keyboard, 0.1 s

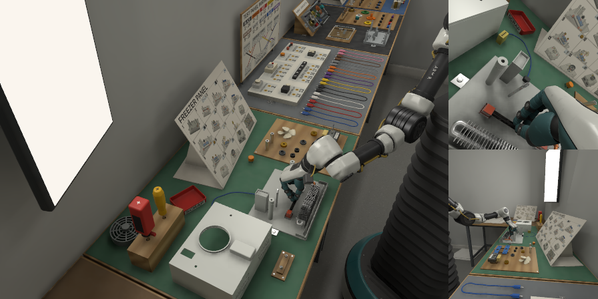R 198 896 821, 17 98 -7, -87 18 46, 0, tips 15 42 124, 24 49 125, 6 49 122, -10 41 61, -22 40 55. Base. Camera 927, -2 64 76, 100 3 0

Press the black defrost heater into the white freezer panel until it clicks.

> f2
